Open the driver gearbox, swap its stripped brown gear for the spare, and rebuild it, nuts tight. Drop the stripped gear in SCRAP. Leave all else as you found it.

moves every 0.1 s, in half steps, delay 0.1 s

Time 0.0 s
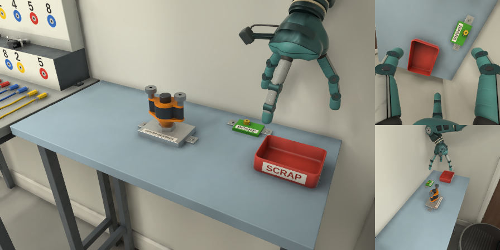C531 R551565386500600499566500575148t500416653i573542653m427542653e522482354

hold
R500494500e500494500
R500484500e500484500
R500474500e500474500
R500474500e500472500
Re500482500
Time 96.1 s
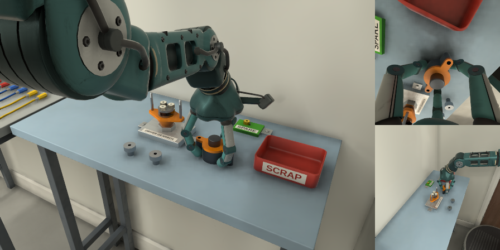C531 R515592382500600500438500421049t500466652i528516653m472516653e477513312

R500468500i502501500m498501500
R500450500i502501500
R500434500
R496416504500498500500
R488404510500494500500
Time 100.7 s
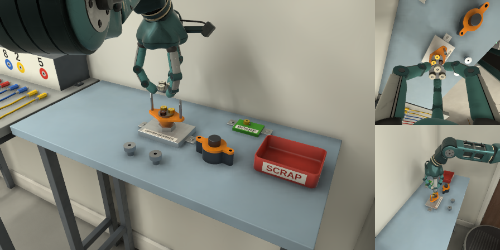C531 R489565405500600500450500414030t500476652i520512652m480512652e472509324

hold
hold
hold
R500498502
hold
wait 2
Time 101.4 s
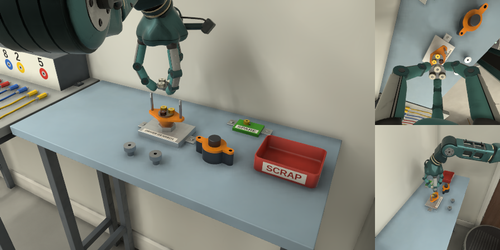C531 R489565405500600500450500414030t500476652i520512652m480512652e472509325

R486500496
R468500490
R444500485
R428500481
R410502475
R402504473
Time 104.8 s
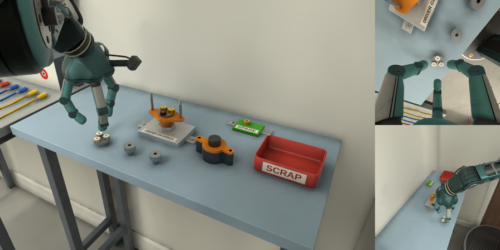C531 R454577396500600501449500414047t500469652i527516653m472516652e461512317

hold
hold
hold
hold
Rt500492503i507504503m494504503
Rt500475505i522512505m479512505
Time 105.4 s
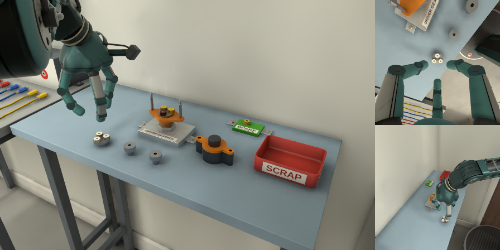C531 R454574396500600500449500414046t500469652i527516652m473516652e461512317

Rt500462503i536521502m464521502
Rt500458498i538522498m462522498
Rt500470495i527515495m473516495
hold
Rm495503498
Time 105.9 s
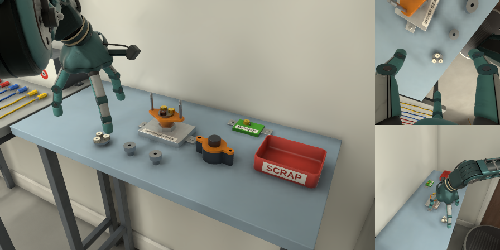C531 R454574396500600500449500414146t500418653i570540654m430540654e461512317

hold
Rt500501500i499500500m501500500
R500496500t500514500i495497500m506497500
R500492500i490494500m511494500
R502486500t500511500i490494500m510494500
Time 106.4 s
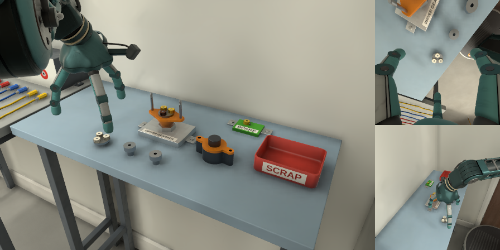C531 R454573396500600500449500414141t500424653i569540653m431540653e461512317

R504482500t500506500i490495500m510494500
R506478502t500504500i490494500m510494500
R508476502502500498500t500504500i490494500m510494500
R514476504t500505500i490494500m510494500
R518480502t500507500i490494500m510494500
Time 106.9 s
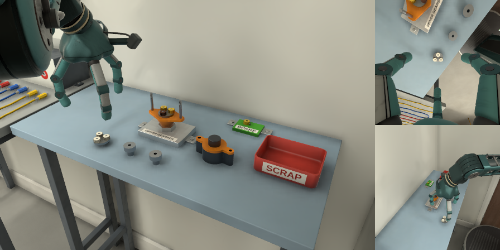C531 R455568396501600501449501414109t500434653i553531653m447530653e461512316

R522484504t500508500i490494500m510494500
R528486506502500500500t500508500i490494500m510494500
R532490508t500508500i490494495m510494495
R536496506502500498500t500508500i490494490m510494490
R540498508t500508500i490494486m510494486
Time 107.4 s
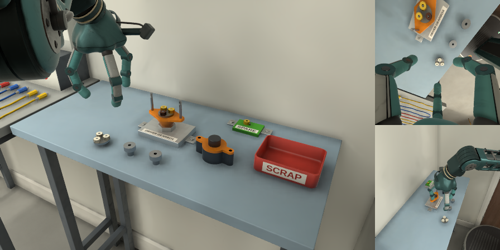C531 R462564397501600502449502414076t500446653i537521650m463521650e463512316

R546500508t500511495i490494488m510494488
R548500510502500498500t500512491i490494493m510494493
R546500510t500511489i491495498m509495498
R546500510t500512488i491495499m509495499
R546500510502500500500t500511492m505497500
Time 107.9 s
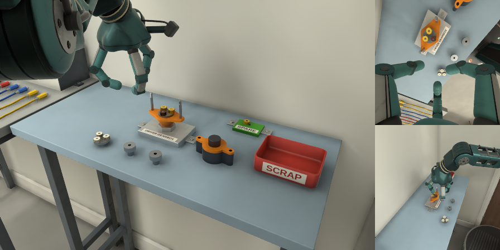C531 R474564400502600503450504414042t500463643i522513637m478513637e466512317

R544500510504500498500t500509496i495497500m505497500
R540500508t500506499i496498500m504498500
R534504506t500505500
R530506506t500504500
R524510504502500500500t500506500
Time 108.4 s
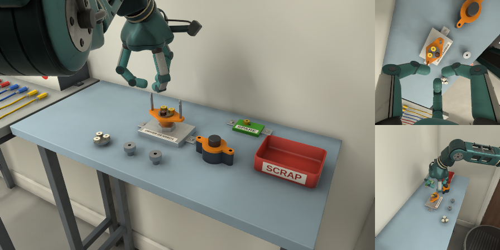C531 R484565402503600505450505414023t500476637i515509636m485509637e469511318

R518514504t500506500
R512518502t500505500
R506518502502500498500t500501499i497498499m503498499
R502516500t500501500i499500500m501500500
R500512498t500501500
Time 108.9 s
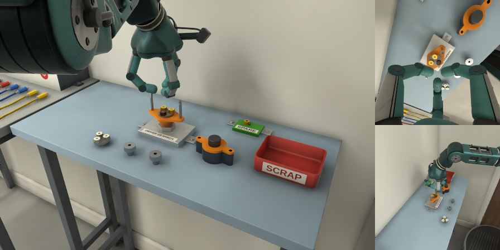C531 R488569403503600506450507414016t500482636i514508636m486508636e470511319

R500508500
hold
hold
hold
R500520500
R500538498
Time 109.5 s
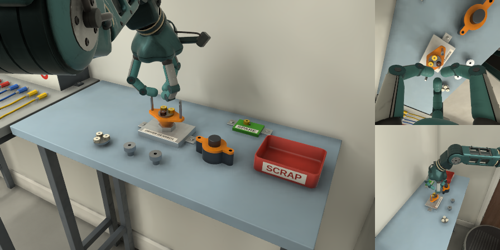C531 R488570403504600506450507414016t500483636i514508636m486508636e470511318

R500546498
R502540500
R500530500
R500520500
R500510500
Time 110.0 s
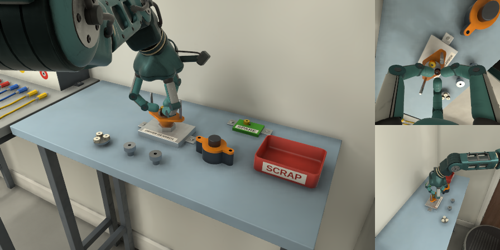C531 R488580402503600506450507414016t500483636i514508636m486508636e470511319

hold
Rt500499501
hold
Rt500501501i498499500m502499500
Rt500504501i496498500m504498500
hold
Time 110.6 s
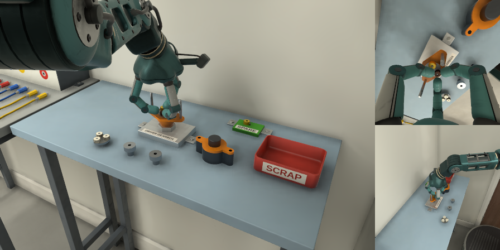C531 R488581403504600507450508414015t500484635i514508636m486508636e470511320

Rt500504501i496498500m504498500
Rt500501501i498499500m502499500
Rt500501499i498499498m502499498
Rt500502497i496497496m504497496
R500502500
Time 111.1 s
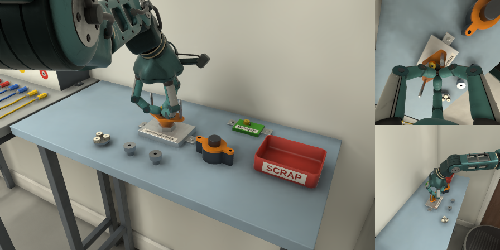C531 R488581403504600507450508414008t500488637i511506637m489506637e470511320

R500500500
R500496500i496498498
R500494500
R500490500
R500488500
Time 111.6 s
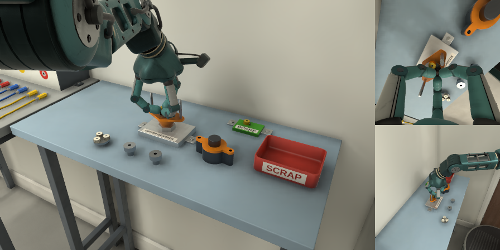C531 R488581403504600506450507414008t500488636i511506636m489506636e470511320

R500484500
R500480500
R500474500
R500468500
R500466500
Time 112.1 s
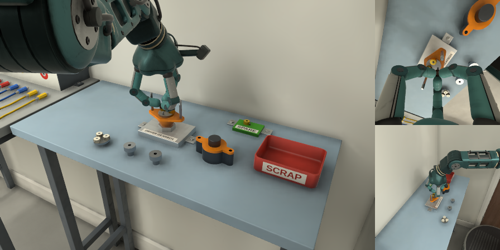C531 R488576403504600506450507414008t500488636i511506636m489506636e470511319

R500468498
R500480498
hold
hold
R500500502
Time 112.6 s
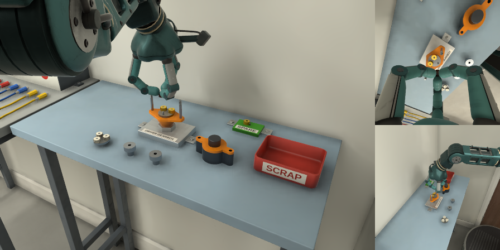C531 R488570402504600506450507414008t500488636i511506636m489506636e470511318

hold
hold
R514500494
R532500486500502500500
R554500473500506500500
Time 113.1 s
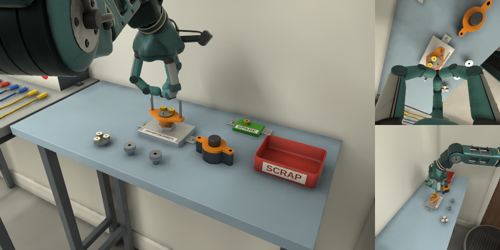C531 R490570402504600506450507414008t500488636i511506636m489506636e470511318

R572500465500514502500
R588500459498530504500
R596500457498546504500
R598500457498556502500
R598500455498562504500
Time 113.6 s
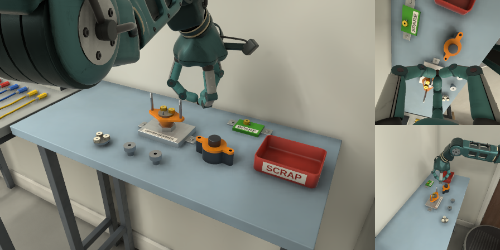C531 R511570392502600505429505430008t500488636i511506636m489506636e475512315

R598500455496562504500
R600500455496562502500
R600500453496562502500
R598500455496558502500
R588506459496546500500
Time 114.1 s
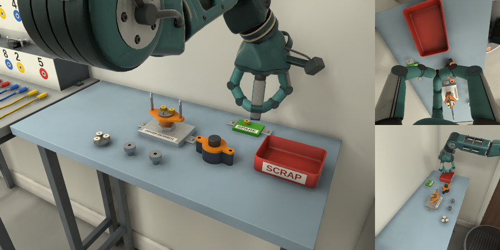C531 R537570380500600502402500479008t500488636i511506636m489506636e483510318

R574512465496532500500m503497498
R550516476498518500500
R528518488
R510512496500502498500
R502504498t500502499i497497497m503497498
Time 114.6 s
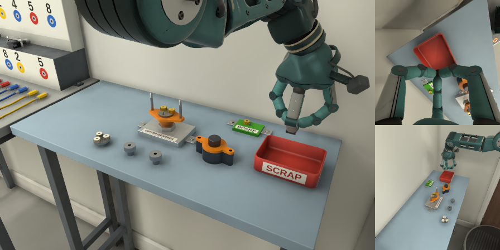C531 R551574373499600500400499500008t500488636i511506636m489506636e492506322

Ri498498498m502498498
Ri498498498m502498498
R502504500i498498498m502498498
R506520496i498498498m502498498
R512536492
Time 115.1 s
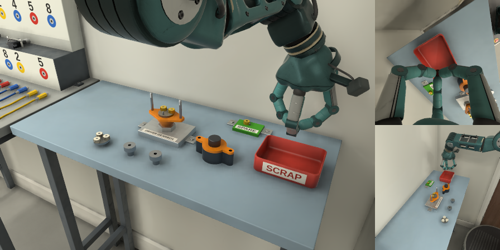C531 R551574373500600500400500500008t500488636i511506636m489506636e492506322

R514552490
R514556490
R508548494
R502532498i497497498m502497498
R500516500i497497497m503497498
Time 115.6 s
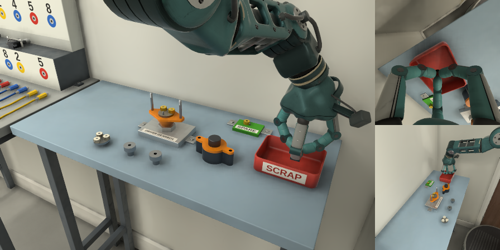C531 R554587371500600500400500500008t500488636i511506636m489506636e496503325

Ri497497497m503497498
R500500500i498498498m502497499
Ri498498498m502498499
Ri498498498m502498498
Ri498498498m502498498
